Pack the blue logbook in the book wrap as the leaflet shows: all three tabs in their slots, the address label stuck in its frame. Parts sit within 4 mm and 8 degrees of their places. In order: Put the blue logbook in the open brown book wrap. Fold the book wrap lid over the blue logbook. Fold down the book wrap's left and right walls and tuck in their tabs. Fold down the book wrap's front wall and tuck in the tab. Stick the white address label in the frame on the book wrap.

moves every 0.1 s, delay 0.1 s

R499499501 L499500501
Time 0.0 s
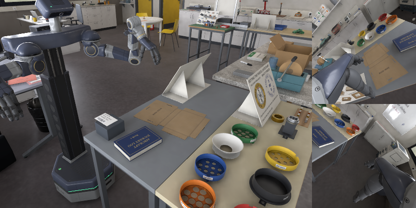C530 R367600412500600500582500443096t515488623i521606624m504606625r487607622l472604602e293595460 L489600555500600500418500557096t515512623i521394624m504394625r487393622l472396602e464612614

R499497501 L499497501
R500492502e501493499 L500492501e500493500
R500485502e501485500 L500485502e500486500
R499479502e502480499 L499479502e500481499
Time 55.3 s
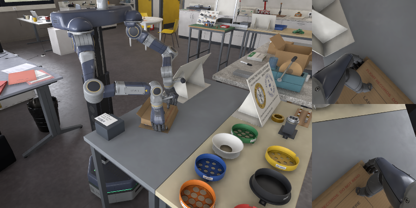C530 R511671494513581558500558419062t515509624i521586626m504585625r488586622l472588610e428607466 L526670537483587453453451427063t515492625i521413625m504415625r487414622l473413610e526607617

R501500505498502500500i501496500 L498499496l499498499
R502497506493503500500m500505501e511494501 L499499498i500513500
R504496506493502500500 L501499499499502500500i500513499m500501500l499497499
R505495505496501500500m500501500 L502498499m500499500
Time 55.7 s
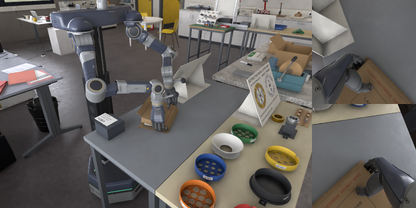C530 R511671494514585551496552415065t515509624i521587625m504589626r488586622l472588610e430606466 L526670537483587453453451427060t515492625i522416626m504417625r487414622l473415610e526607617

R504496504498500500500i501493500m500497499 L503498498500501500500i499509499m500498500
R504497503498500500500m500496499 L502498498500500499500
Ri500491500 L501498498i500507500
R501498503 Li500506500
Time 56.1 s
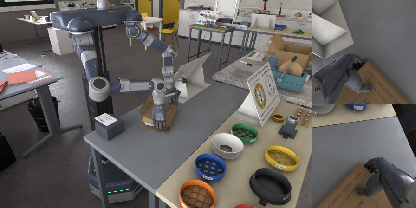C530 R513670495514587548495549413064t515508624i521589625m504586625r488586622l472588610e434604467 L528670537483587454452452427061t515493624i520418625m504415625r487414622l473415610e526606617

Ri500490500 Li501506500
Li501506500
Ri501489500 L499499497t500498500i501505500
R501499501i501488500 L499499496e503497495
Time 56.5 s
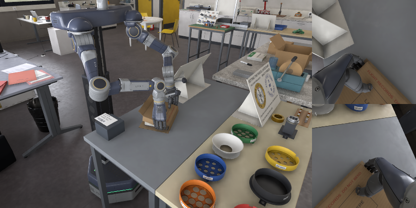C530 R513670495514587548495549413064t515508624i521588625m504586625r488586622l472588610e434604467 L528670537483587454452452427062t515492624i520417625m504415625r487414622l473415610e526606617

R502500499500500499500 L500500494499501500500i501505500
R504500498i500488499 L502500493
R505499498 L503500493
Li501505500
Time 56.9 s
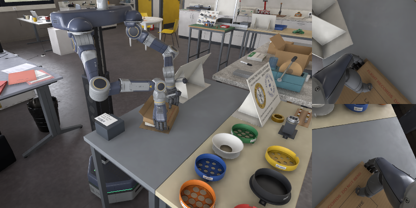C530 R514670493514587548494549413064t515507624i521585625m504586625r488586622l472588610e435604467 L529670536483587454452452427061t515491624i521416625m504415625r487414622l473415610e527606616

hold
hold
R500499502499500498500 L499501497498501499500
R500500501497500497500t500502501 L499502496498501498500
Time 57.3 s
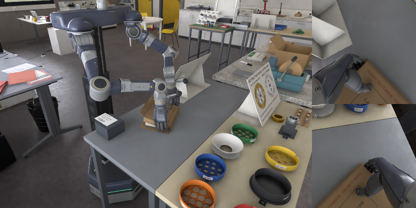C530 R515670493514587547494548413063t515507624i521585625m504586625r488586622l472588610e435604467 L529670535483587454452452427061t515491624i521415625m504415625r487414622l473415610e527605615

R500500501496500497500 L498503495498501497500i501505500
R501501501496500496500 L498504495498501496500
R501501502496500496500t500503500i499491500 L498503496498501496500
R501500502496500497500 L498502496499500497500i500504500
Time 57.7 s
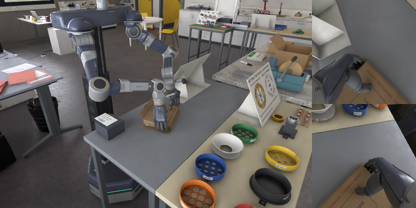C530 R515671492519589542496544410063t514507625i521584625m504586625r488586622l472588610e434605467 L530671534487587453449453428061t515491624i522415625m504415625r487414622l473415610e527606615

Rt501503499 Lt501500500
hold
Ri501492500
Rt502504500
hold
R500500500i501493500 L499501497499501500500
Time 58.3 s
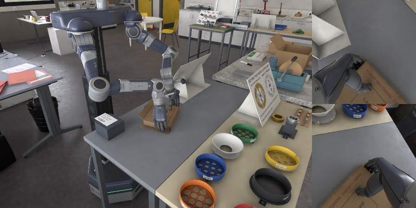C530 R515671492520590540496541409063t514507624i521584626m504586625r488586622l472588610e434605467 L530671534489587452448454428062t515492624i521415625m504415625r487414622l473415610e526606614

R501500498501500499500 L500501497
R501501497502500499500 L500501498
R500501497503499499500 L500500499500501500500
R499501497i500495500 L501500500501501499500i500504500
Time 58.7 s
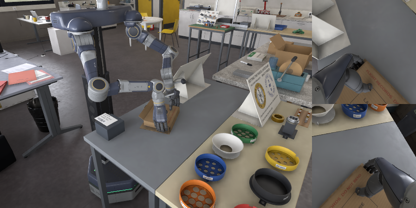C530 R515671491520588542497544410061t516508624i521582626m504586625r488586622l472588610e432605467 L530672534489587453448454428062t515492624i521415625m504415625r487414622l473415610e526606615

R500501498500500500500t500504501 L501501500
R500501498i500498500 L501501500501500499500t500498500
R500501499498500500500i501500500e503497499 L501501501502500499500
R500502499497500500500t500505500e504496499 L501501501503499498500t500496500
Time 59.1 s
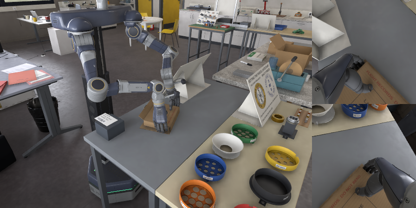C530 R515671490520588542497544410061t516507625i521580626m504586625r488586622l472588610e432605466 L530672535490588454447456427064t515494624i521417625m504415625r487414622l473415610e527606614

R500502500497501500500i500502500 L501501500503499497500i500501501
R500503500495501501500t500506500i500504500 L501502499504499497500t500494500
R500503501494501501500t501507500 L501503499505499497500t500493500i500499500
R500504501i500503500 Lt501492500i500498499
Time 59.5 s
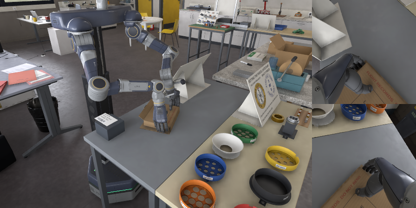C530 R516671490521590538496539408064t514506625i521583626m504586625r488586622l472588610e434604466 L531671535493590458447461425065t514496624i521418626m504415625r487414622l473415610e527605612

R501505501497500501500t501508500 Lt501490500
Rt502509500 L501505499502500499500t501489501i500498500
R500505500499500501500 L501504499
R498502498504500500500t503510500 L501501502497501502500t502488501e501498508
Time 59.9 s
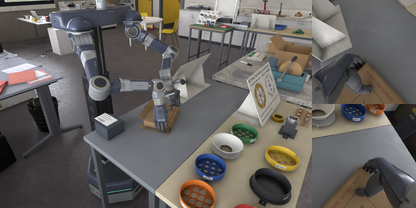C530 R516671490520591537496539408065t514506624i521585626m504586625r488586622l472588610e435604467 L531671535493591459446462425066t514496624i521415625m504415625r487414622l473415610e527605611

R498498495509499499500 L502498505492501505500t502487500
R498497496506499499500 L502497504494501503500
Rt500501500 L499497501
Rt499495500 Lt500499500
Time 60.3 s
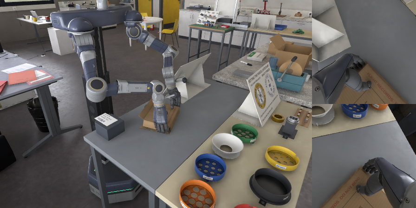C530 R515670489521587545497546411056t517515624i521587626m504586625r488586622l472588610e431604465 L532670536488587452448453429056t516485624i521413625m504415625r487414622l473414610e527605617

R499499501t498494500 Lt500501500
Rt499495500i499498499 Lt500502500i501503500
Lt499504500
R500500501501500500500i500497500 L499500498t499504500m501500500
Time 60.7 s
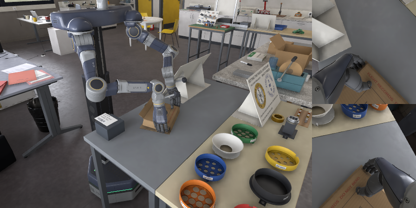C530 R515670489521587545497546411062t515509624i521587625m504586625r488586622l472588610e431604465 L532670536488587452447454429057t516486624i521413625m504415625r487414622l473414610e527605617

R500500503502499500500 L498500496499500501500t499504500i500503500
R501500505 L497501493t499504500i500504500
R502501506i500497500 L497501492499500500500l499497499
R502502506i500496500 L498501493t500502500i501505500l500498499
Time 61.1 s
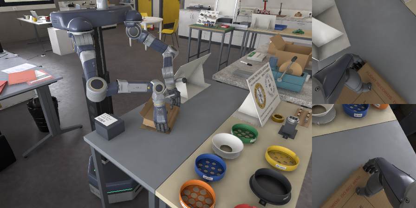C530 R516670490520586546498547412063t515509624i520587625m504586625r488586622l472588610e432604466 L531670534488587452448453429063t515491624i521412625m504414625r487414622l473414610e527606615

R503502505499500500500 L499502494500500499500i501506500
R503502504498500500500i501495500 L500502495501500499500m499500500l499497499
R502502503497500500500 L500502495502500499500i501507500
L500501496501500499500
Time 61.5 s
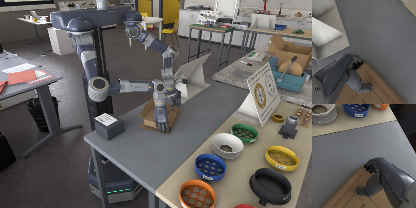C530 R517671491520588543497545411063t515508624i521587625m504586625r488586622l472588610e434604467 L532671533490588454448456427064t515492624i521413625m504415625r487414622l473415610e527605612

R501501502i501494501 Li501507501
Li501508501
hold
Li500509500m501500500
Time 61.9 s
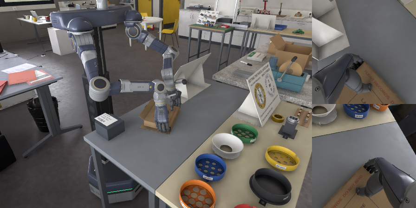C530 R517671491520588543497544410063t515508624i521586626m504586625r488586622l472588610e434604467 L532671533491588454448457427064t515492624i521413625m503414625r487414622l473415610e527605612

Ri501494500
R500501502499500499500 L498501497500501500500
L498502497t500499501i501509500
R500501502499500500500 L498502498500500499500
R500502502 Li501510500
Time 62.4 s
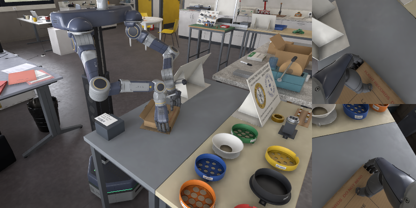C530 R517671491521589541497543410063t515508624i521585626m504586625r488586622l472588610e435604467 L532671533491589455448457426064t515493625i521414625m504414625r487414622l473415610e527605611

Rt499501500i500495499 L498502498501501500500
R500502501499499500500 Li500509500
R499502501 L499503498t500497500
R499502501 L498503499500500499500
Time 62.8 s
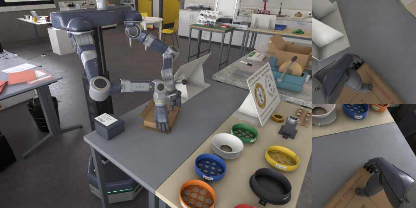C530 R517671490520589541497542409063t515507624i521585625m504586625r488586622l472588610e435604467 L532671533491589456448458426064t515494625i522415625m504414625r487414622l473415610e527605611

R499502501499500500500t499503500i500496500 L498503499501500499500t500495499
R499502500498500500500
R499503500497500500500 L499502499502500499500t500493500
R498503500497500500500i500497501 L499502500503500498500i500506500
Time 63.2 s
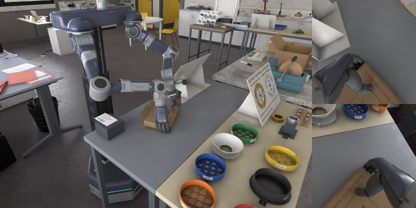C530 R517671490520589540497542409064t515506624i521584625m504586625r488586622l472588610e435604467 L532672533492589456448458426065t515495624i521416626m504414625r487414622l473415610e527605611

Rt499506501i500498501 Lt500491500
Ri500499501
Rt499507500 Lt499489500
R499503501498500501500t499508500 L499503500i500505500
Ri500500499 Lt499488500
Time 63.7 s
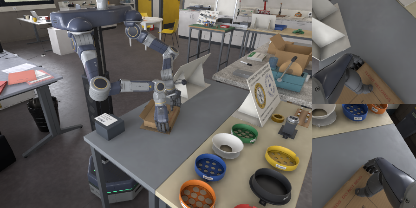C530 R517671490521590539497540409064t516505625i521583626m504586625r488586622l472588610e435604467 L532671533493590457447460425065t515496624i521416626m504414625r487414622l473415610e527605610

Rt499509500 Lt499487500
R499503501500500500500i499501499 L498502498500501500500i499504499
R500502503502500500500t499510500 L498501496498501501500t499486500e501499501
R500501503504500500500 L498501497496501502500t499486500e501499504
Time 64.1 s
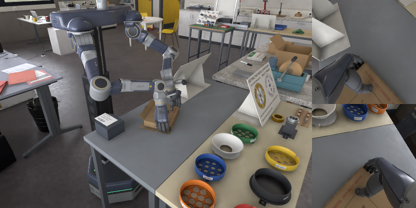C530 R517671490520590540497541409063t515507624i521585625m504586625r488586622l472588610e435604467 L532671533492589456447459426064t515493624i521414625m504414625r487414622l473414610e527605611

R499501501504500499500t499508500 L499501499497502502500i500507500
R499502500e499498498 L499501499498501501500
R499502500500499500500t500504500i501497501e502497499 L498502499i501508501
R498502500t500503500 L498502500501500499500t500493500
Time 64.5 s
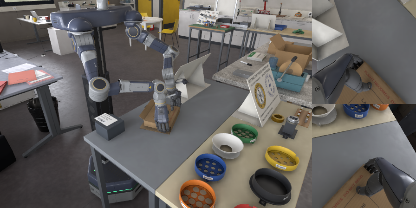C530 R518671491521587544497545411060t514511625i520587625m504586625r488586622l472588610e434604466 L532671533489587452448454428060t515488625i520413625m504414625r487414622l473414610e527605613

R498502499499500500500 Lt499494500i501509501
Rt499502500 L499503500t499494500
R499502499499500500500i500497500 L499503500t499495500i500509500l500498499
L499503500
